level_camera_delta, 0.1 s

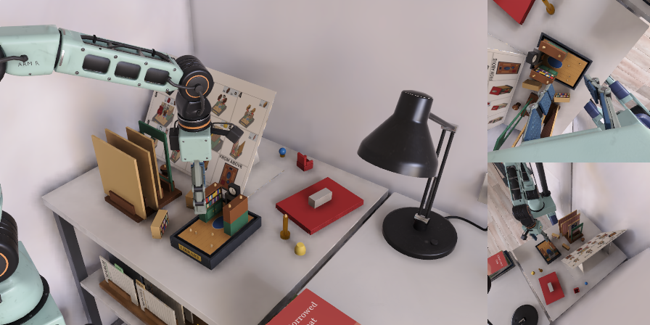R -113 658 846, -3 100 7, 7 7 -100, 73. Base. Camera 817, -2 57 82, 100 3 0

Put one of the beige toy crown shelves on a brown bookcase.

R476508499504467496500
